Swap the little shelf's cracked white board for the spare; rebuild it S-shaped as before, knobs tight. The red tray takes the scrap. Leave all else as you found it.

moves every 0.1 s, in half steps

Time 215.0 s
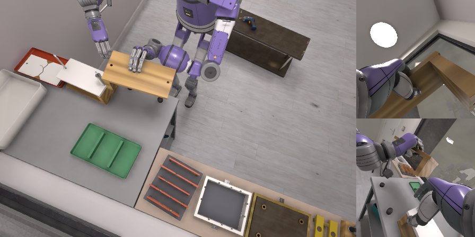C570 R425683400506598480528479406055t515512624i521582625m504582626r487582621e408670499 L461657356476503403500600504008t515465624i521442625m504443626r487445622e546694382

L504486509485484495500
hold
L501496502
hold
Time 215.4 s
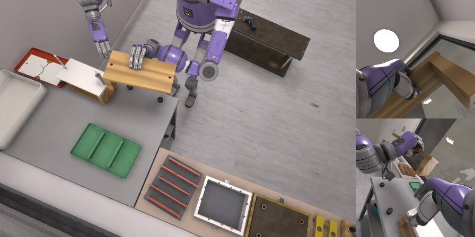C570 R425683400506598480528479406055t515512624i521582625m504582626r487582621e408670499 L462656357481499402502600499007t515465624i521442625m502444625r488445622e544694383

hold
L500498500498500501500 B500499499
B502495497
B504490494
B506484491
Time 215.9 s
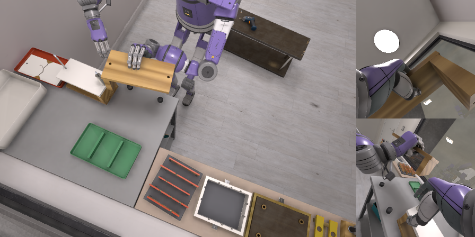C570 R423683401506598480527479406055t515512624i521582625m504582626r487582621e406670501 L460656358480498402501600498007t515465624i521442625m502444625r488445622e541694383

B508479488
B509474485
B511470482
B512467480
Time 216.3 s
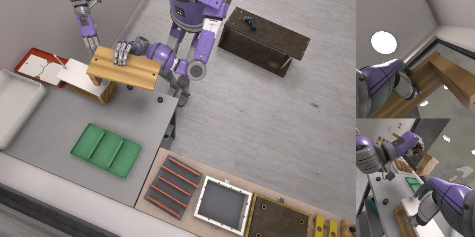C570 R410683407505598479523479405055t515512624i521582625m504582626r487582621e397670507 L444656362476499403501600498007t515465624i521442625m502444625r488445622e527694384

B513464479
B513463478
B514461477
B514461476
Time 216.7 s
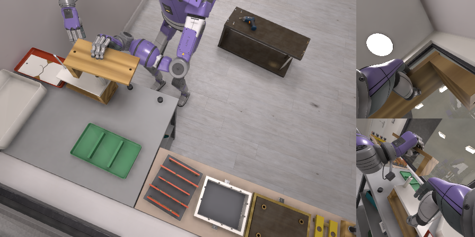C570 R390683417504598479517479404055t515512624i521582625m504582626r487582621e383670518 L422656370470499405501600498007t515465624i521442625m502444625r488445622e505694387

B514461477
B513462478
B513464479
B512468481
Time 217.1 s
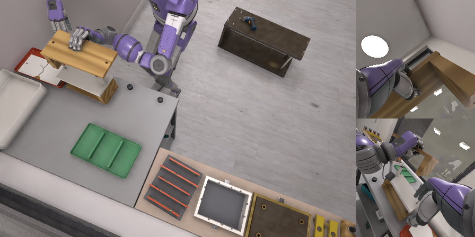C570 R370683429502598479511479403055t515512624i521582625m504582626r487582621e370670530 L399656380464499407501600498007t515465624i521442625m502444625r488445622e484694391

B511471483
Lt501456474 B509475485
B507479487
B505485490
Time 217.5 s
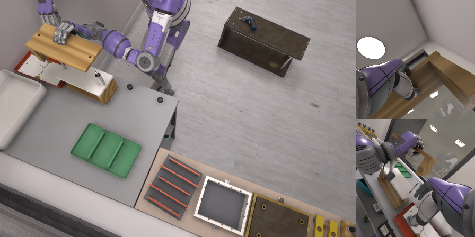C570 R357683438502598479507479403055t515512624i521582625m504582626r487582621e362670539 L384656388460499408501600498008t515465624i521442625m502444625r488445622e469694395

B504490494
hold
hold
hold
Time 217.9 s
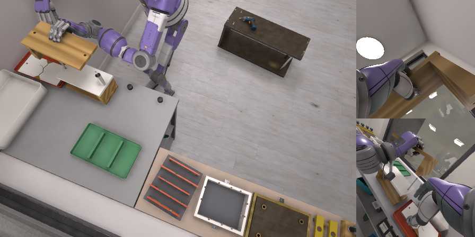C570 R354683440501598479506479402055t515512624i521582625m504582626r487582621e360670541 L380656390459499409501600498008t515465624i521442625m502444625r488445622e466694396

hold
hold
hold
L500504500499500496500
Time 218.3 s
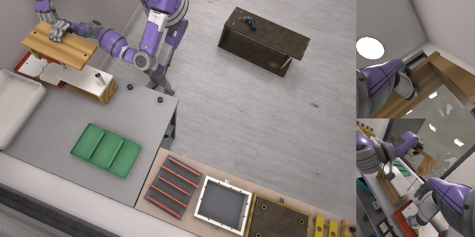C570 R354683440501598479506479402055t515512624i521582625m504582626r487582621e360670541 L380656390459499409501600498008t515465624i521442625m502444625r488445622e466694396

L501510497496502491500
L501516497495502487500
L501516497496502489500
L500520500497500493500
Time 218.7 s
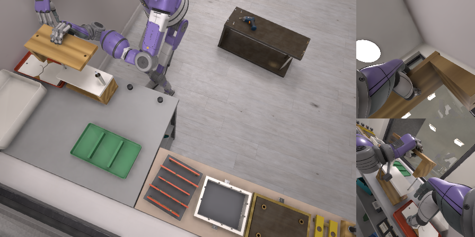C570 R354683440501598479506479402055t515512624i521582625m504582626r487582621e360670541 L380659389458499409508600495008t515465624i521442625m502444625r488445622e468694395

L500520500
L500514500
hold
hold
